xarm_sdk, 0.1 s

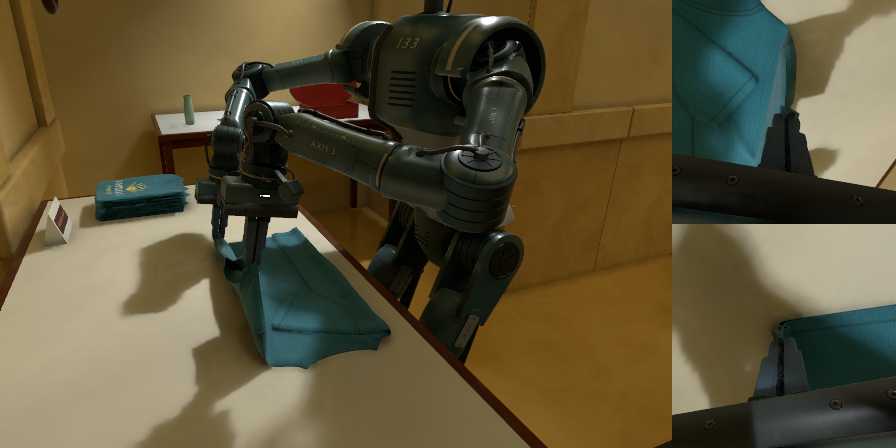R 462 -153 43, 18 -2 -98, -98 2 -18, 4. L 469 198 139, 19 -1 -98, 98 -2 19, 2. Base. Camera 623 878 465, -37 -85 -37, -92 40 -1
right.set_servo_cartesian([462.3, -153.1, 43.4, -169.4, -0.8, -91.3])
right.set_gripper_position(27)
left.set_servo_cartesian([469.4, 198.4, 138.7, 169.0, 0.5, 88.5])
left.set_gripper_position(17)
base.move(0.0, 0.0, 0.0)

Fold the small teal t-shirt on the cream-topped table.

right.set_servo_cartesian([455.2, -153.4, 42.8, -166.9, -0.9, -91.2])
right.set_gripper_position(0)
left.set_servo_cartesian([439.5, 199.0, 136.5, 166.7, 0.3, 88.4])
left.set_gripper_position(0)
